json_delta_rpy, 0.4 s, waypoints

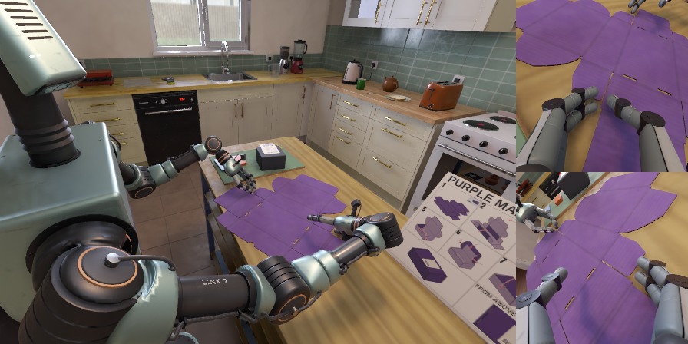R 675 -69 897, 6 81 -59, 81 -39 -45, 99, tips 0 -59 146, 12 57 147, -12 56 147. L 571 261 874, 40 -64 -65, -77 -62 14, 11, tips 0 15 145, 12 -13 147, -12 -13 146. Base. Camera 146 -477 1473, 45 72 -52, 86 -52 3

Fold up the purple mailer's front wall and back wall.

{"right": {"position": {"x": -27.8, "y": -5.5, "z": -0.6}, "rotation": {"roll": 0.1, "pitch": 1.1, "yaw": -2.8}, "grip": 0.80, "thumb": {"thumb_x": 0.0, "thumb_y": -0.2, "thumb_z": 0.0}, "index": {"index_x": 0.0, "index_y": 0.3, "index_z": 0.0}, "middle": {"middle_x": 0.0, "middle_y": 3.9, "middle_z": 0.0}}, "left": {"position": {"x": -5.2, "y": -22.3, "z": 0.1}, "rotation": {"roll": -0.2, "pitch": 0.8, "yaw": -3.3}, "grip": 0.10, "thumb": {"thumb_x": 0.0, "thumb_y": -0.1, "thumb_z": 0.0}, "index": {"index_x": 0.0, "index_y": -0.3, "index_z": 0.1}, "middle": {"middle_x": 0.0, "middle_y": -1.9, "middle_z": 1.0}}, "base": {"forward": 0.0, "left": 0.1, "turn_left": 0.0}}
